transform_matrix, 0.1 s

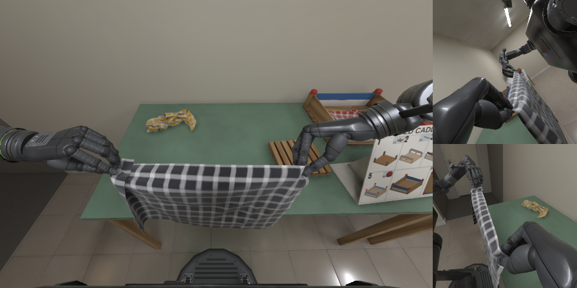R 262 -187 330, -44 37 -82, 65 76 0, 0, tips 15 37 125, 20 49 125, 4 48 126, -12 47 122, -28 49 109. L 260 230 328, 3 -64 -76, -3 76 -64, 0, tips 16 -42 124, 22 -52 126, 3 -46 126, -12 -47 121, -27 -48 109. Base. Head 0 48. Camera 68 0 621, 67 0 -74, 0 -100 0
right matrix: -0.622 0.650 -0.436 0.262 0.532 0.760 0.374 -0.187 0.575 0.001 -0.818 0.330; gripper: 0.000; thumb: 0.015 0.037 0.125; index: 0.020 0.049 0.125; middle: 0.004 0.048 0.126; ring: -0.012 0.047 0.122; little: -0.028 0.049 0.109
left matrix: -0.999 -0.031 0.033 0.260 -0.045 0.764 -0.644 0.230 -0.005 -0.645 -0.764 0.328; gripper: 0.000; thumb: 0.016 -0.042 0.124; index: 0.022 -0.052 0.126; middle: 0.003 -0.046 0.126; ring: -0.012 -0.047 0.121; little: -0.027 -0.048 0.109
base: 0.000 0.000 0.000
head: 0.000 0.837

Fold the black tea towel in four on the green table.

right matrix: -0.612 0.672 -0.417 0.278 0.555 0.740 0.379 -0.187 0.564 0.000 -0.826 0.316; thumb: 0.017 0.055 0.119; index: 0.020 0.040 0.122; middle: 0.004 0.043 0.123
left matrix: -0.998 -0.042 0.043 0.275 -0.060 0.775 -0.629 0.231 -0.007 -0.631 -0.776 0.314; thumb: 0.016 -0.053 0.119; index: 0.020 -0.039 0.121; middle: 0.004 -0.042 0.124; ring: -0.012 -0.048 0.122; little: -0.027 -0.049 0.109
head: 0.003 0.835
